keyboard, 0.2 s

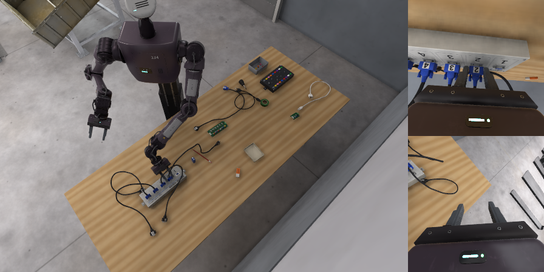R -611 1151 624, -35 77 -54, -91 -41 1, 58. L -245 1442 485, 48 70 -54, 74 1 67, 35. Base. Camera 1505, -2 88 48, 100 2 0

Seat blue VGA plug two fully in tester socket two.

R> w1 L> z8
